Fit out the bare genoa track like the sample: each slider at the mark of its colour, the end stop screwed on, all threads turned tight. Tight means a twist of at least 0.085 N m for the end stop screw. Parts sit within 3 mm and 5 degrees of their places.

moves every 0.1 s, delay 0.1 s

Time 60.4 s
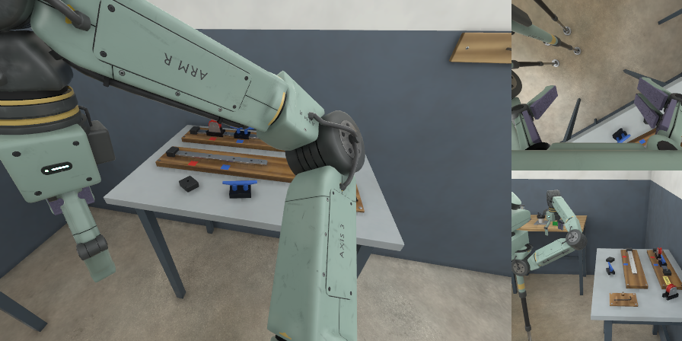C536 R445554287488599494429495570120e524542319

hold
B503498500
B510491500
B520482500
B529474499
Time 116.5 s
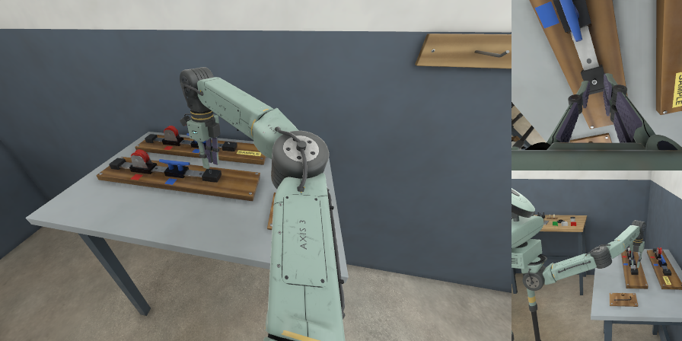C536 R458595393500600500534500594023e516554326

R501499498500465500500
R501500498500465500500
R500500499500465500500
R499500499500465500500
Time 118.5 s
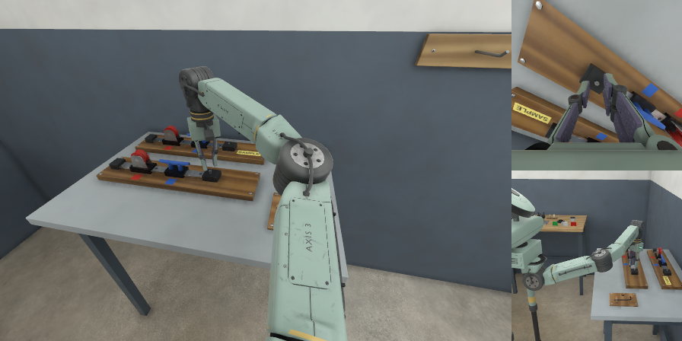C536 R459594390500600500409500459023e518558327

hold
R500503500500500500497
R500506500
R500510500
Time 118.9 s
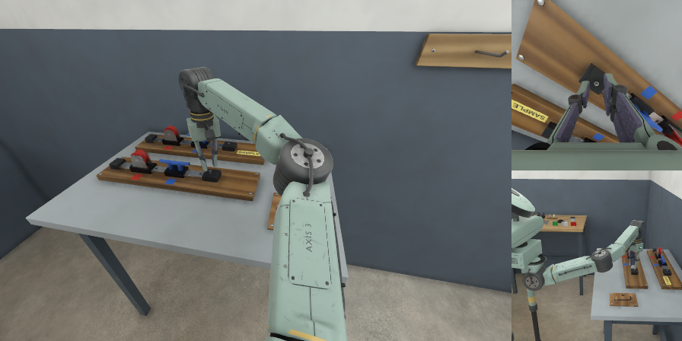C536 R459595390500600500409500458020e518558327

R500513500
R500514500
R501512500501501500500
R501507500
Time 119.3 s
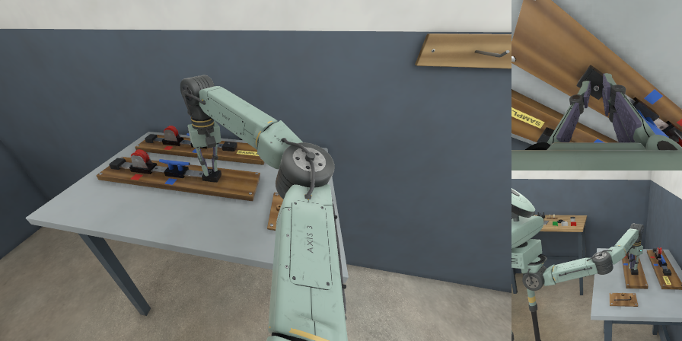C536 R459600390500600500409500458020e520561327

R500504500
hold
hold
R500500500500500500480
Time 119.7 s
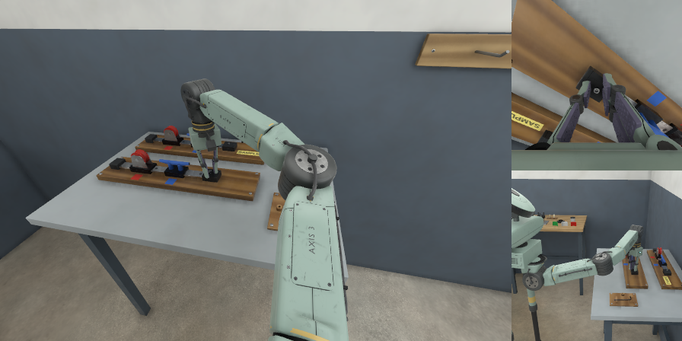C536 R459601390500600501409500459020e521561327

hold
hold
hold
hold
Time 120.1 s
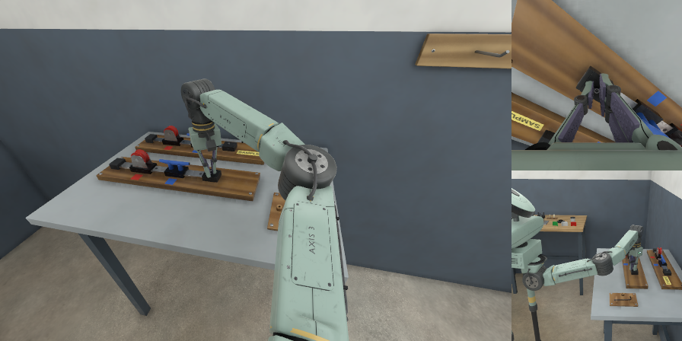C536 R459601390500600501409500459009e521561327

hold
hold
hold
R499500500500523500500
